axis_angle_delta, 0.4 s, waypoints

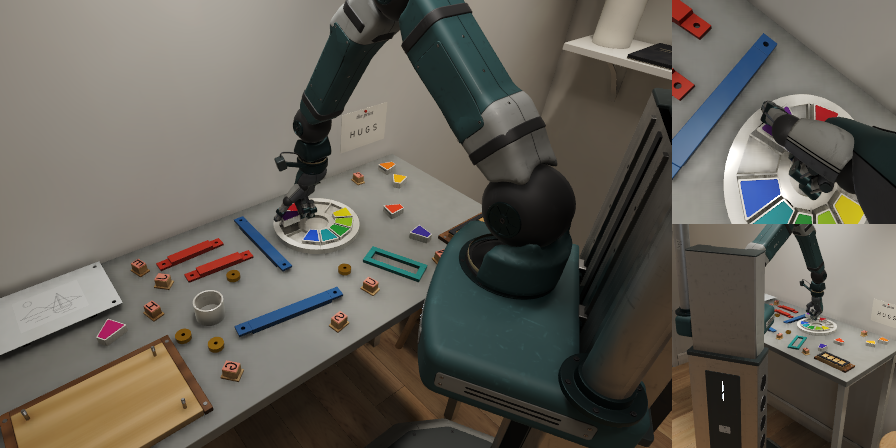R 458 -185 33, -46 38 -80, 62 -51 -60, 0, tips 78 80 78, 23 42 61, 6 40 64. Base. Camera 105 580 672, 29 -75 -60, -92 -38 3

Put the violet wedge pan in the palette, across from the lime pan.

position: -0.2 0.1 -0.8; rotation: -0.03 -0.04 1.00 1.0; thumb: -0.9 0.5 0.1; index: 0.0 0.0 0.0
base: 0.0 0.0 0.0
